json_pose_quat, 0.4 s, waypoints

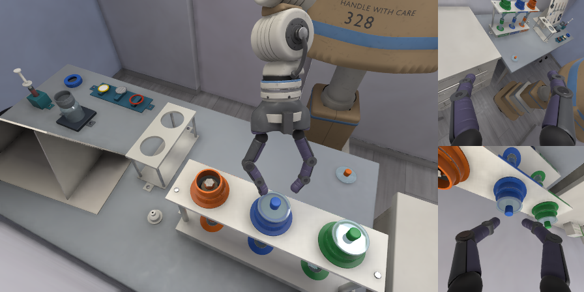R 633 -199 292, 55 20 -81, -35 94 0, 39, tips 0 -28 146, 0 27 147. L 273 339 358, 40 -68 -61, -63 -69 36, 126, tips 0 75 146, 0 -74 147. Base. Camera 859 -237 688, -57 -17 -80, -27 96 -2
{"right": {"position": [0.633, -0.199, 0.292], "rotation": [0.301, -0.171, 0.937, 0.053], "gripper": 0.039, "thumb": [0.000, -0.028, 0.146], "index": [0.000, 0.027, 0.147]}, "left": {"position": [0.273, 0.339, 0.358], "rotation": [0.303, 0.861, -0.252, 0.321], "gripper": 0.126, "thumb": [0.000, 0.075, 0.146], "index": [0.000, -0.074, 0.147]}, "base": [0.000, 0.000, 0.000]}

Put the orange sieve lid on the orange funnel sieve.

{"right": {"position": [0.565, -0.166, 0.291], "rotation": [0.295, -0.223, 0.926, 0.073], "thumb": [0.000, -0.027, 0.146], "index": [0.000, 0.028, 0.147]}, "left": {"position": [0.272, 0.339, 0.358]}}
